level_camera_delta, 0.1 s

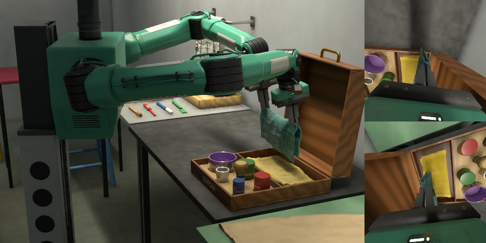R 351 519 1624, 18 98 10, -94 20 -28, 4. L 289 521 1822, 20 98 3, 94 -20 29, 4. Base. Camera 732, 0 30 95, 100 1 0

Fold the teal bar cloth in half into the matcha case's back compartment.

R520505479501496497497 L513505478501496498498 B500500500
